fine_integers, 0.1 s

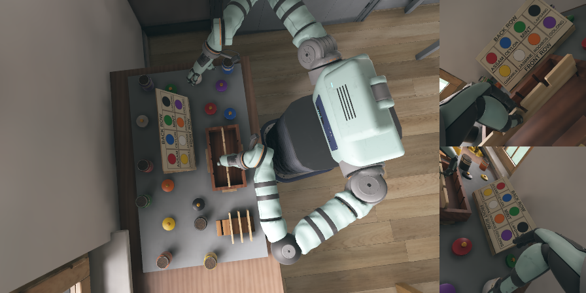R 496 -303 167, 0 0 -100, 94 34 0, 81, tips 13 -10 103, 18 89 104, 3 90 105. L 495 17 80, 5 -3 -100, -99 15 -6, 1, tips 12 -32 104, 17 -46 105, 3 -46 105. Base. Camera 541 98 1105, -4 -14 -99, -96 27 0
49563,-30291,16725,18041,25666,-12,8060,1261,-1035,10330,1783,8899,10428,340,8962,10528,49483,1713,8014,-20278,23674,-893,108,1163,-3221,10402,1654,-4556,10532,301,-4622,10496,0,0,0

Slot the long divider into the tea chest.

49570,-30290,16725,18038,25663,-19,8060,1258,-1031,10331,1785,8896,10429,337,8961,10529,49510,1697,6588,-20275,23685,-894,0,1220,-4514,9908,1646,-3618,10145,342,-4235,10324,20,12,1
